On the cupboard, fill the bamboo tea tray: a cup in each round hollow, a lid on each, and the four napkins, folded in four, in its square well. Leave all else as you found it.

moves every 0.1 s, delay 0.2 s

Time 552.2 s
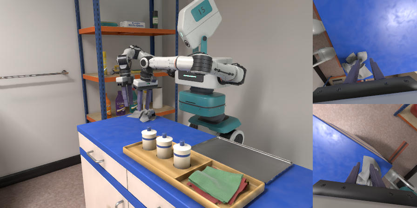C515 R461591579509599495548500588037e464514657 L483591554487598517418499442039e550525497

R499522500 L499522500501497500500
R499522501 L499521499501497500500
R499521500 L498520499500497500500
R500513500 L499512500
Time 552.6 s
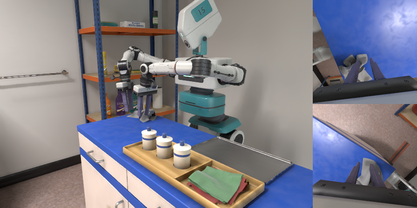C515 R461600580509599495548500588037e463517656 L482600554488598516421500439039e549530496

R500504500500501501500
hold
R500500500500500500500
L500500500
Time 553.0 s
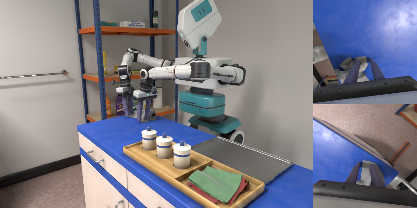C515 R460606580509599495548500588037e462519655 L482605554487598516423500436039e549532496

L500501500
R501503500 L500503501
R501506500 L499506501
R501508500 L499507501
R501507500 L499507501
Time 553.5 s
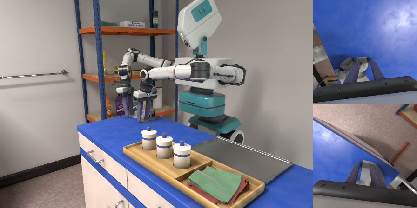C515 R461607580509599495548500588037e462519655 L482606554487598516423500436039e549532496

R501506500
R500506500
R500505500 L500503500
R500504500
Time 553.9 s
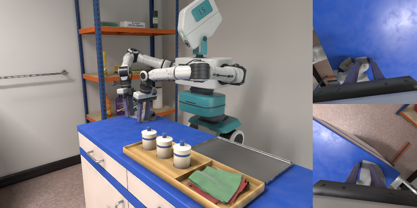C515 R461608580508600495548500588037e461520655 L482607555487598516423500437039e548533497

hold
R500503500
hold
hold
R500503500499500500488 L500503500500500500487
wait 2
L500502500
